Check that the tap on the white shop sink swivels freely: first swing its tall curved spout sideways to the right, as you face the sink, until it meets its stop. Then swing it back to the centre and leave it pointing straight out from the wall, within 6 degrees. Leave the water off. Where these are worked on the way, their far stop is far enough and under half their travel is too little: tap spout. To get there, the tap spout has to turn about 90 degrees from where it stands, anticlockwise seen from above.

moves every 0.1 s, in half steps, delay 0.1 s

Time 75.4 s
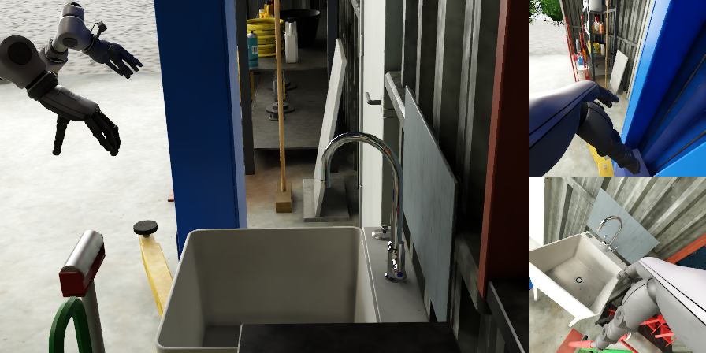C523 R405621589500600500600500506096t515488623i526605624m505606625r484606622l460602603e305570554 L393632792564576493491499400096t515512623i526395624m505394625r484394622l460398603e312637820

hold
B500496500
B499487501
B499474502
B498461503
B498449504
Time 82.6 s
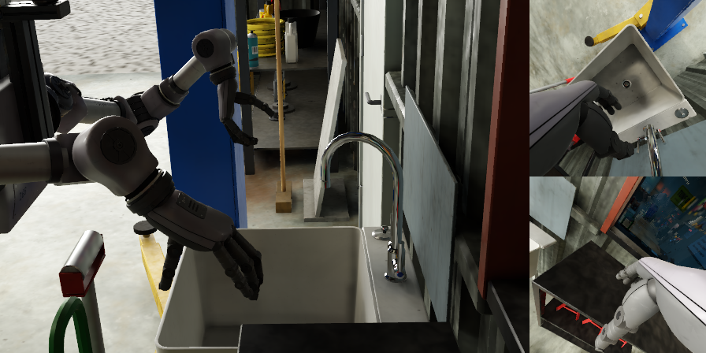C523 R477621454500600500600500496096t515488623i526605624m505606625r484606622l460602603e374570429 L494636657584553487555419519063t515492625i524414626m505414625r486414622l464414609e414639690

L512500496473474510500
L514500496473474510500
L516502496473474510500
L519500495473476510500
L525500492473476510500
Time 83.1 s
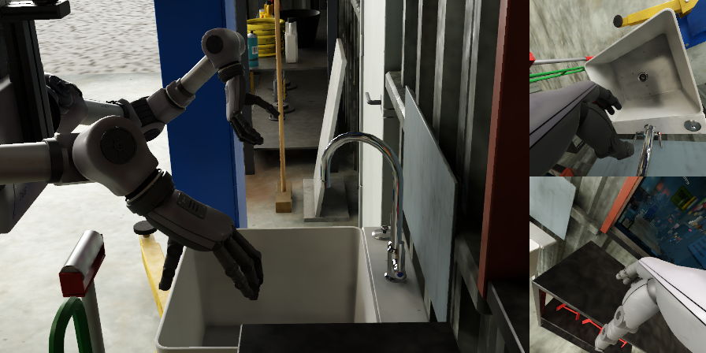C523 R477621454500600500600500496096t515488623i526605624m505606625r484606622l460602603e374570429 L497637656580559493554433551063t515492625i524414626m505414625r486414622l464414609e418641687

L531500489475474510500
L539502488475474510500
L551500486475474510500
L570500481475474508500
L584496477475474506500
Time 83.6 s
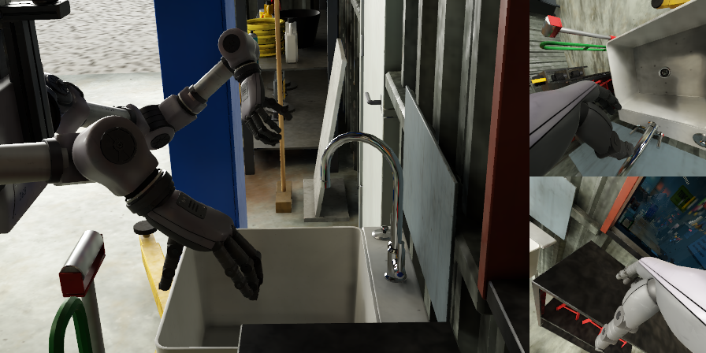C523 R477621454500600500600500496096t515488623i526605624m505606625r484606622l460602603e374570429 L508637653576565496544453577063t515492625i524414626m505414625r486414622l464414609e428643677

L584494477477476507500
L572490481479480507500
L551492486484486504500
L527496494492492503500
L512498498496496501500
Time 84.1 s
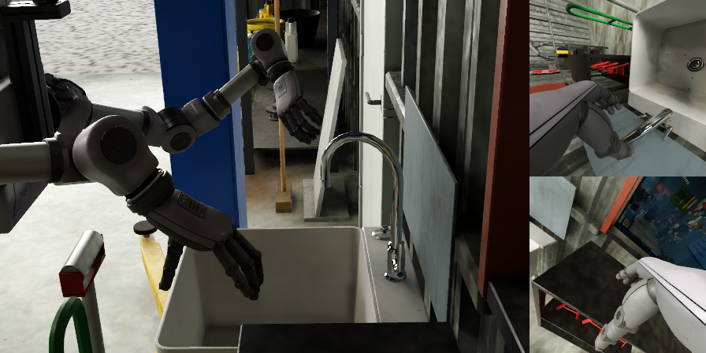C523 R478621454500600500600500496096t515488623i526605624m505606625r484606622l460602603e374570429 L525636648572569497532471590063t515492625i524414626m505414625r486414622l464414609e440640667

hold
hold
hold
hold
hold
hold
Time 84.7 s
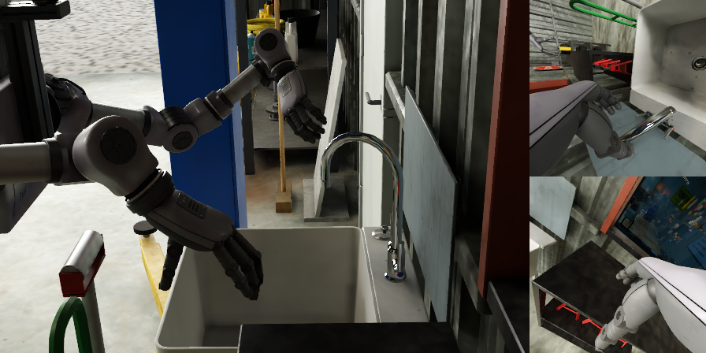C523 R477621454500600500600500496096t515488623i526605624m505606625r484606622l460602603e374570429 L526636648572569497531472591063t515492625i524414626m505414625r486414622l464414609e440640667

L500500502
hold
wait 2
L506504499t500499500i500502500m500504500r500503500l501504500
L514512500t500497500i500504500m500505500r500505500l501505500
L524520500m500505500
